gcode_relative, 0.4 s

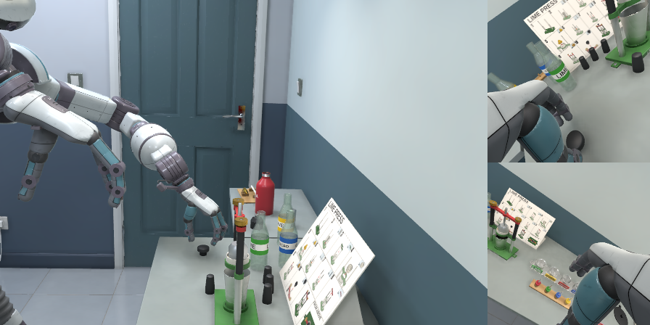R 432 -542 445, 0 0 -100, 100 0 0, 119, tips 21 -14 152, 30 130 154, 6 130 155. L 639 173 62, 0 0 -100, -97 26 0, 56, tips 21 -20 153, 30 -96 155, 6 -96 155. Base. Camera 658 -1318 702, 7 97 -25, 100 -6 4

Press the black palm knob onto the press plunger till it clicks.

T2 G91 G1 X0.5 Y-1.2 Z-0.2 A0.0 B0.0 C0.3 S55.8
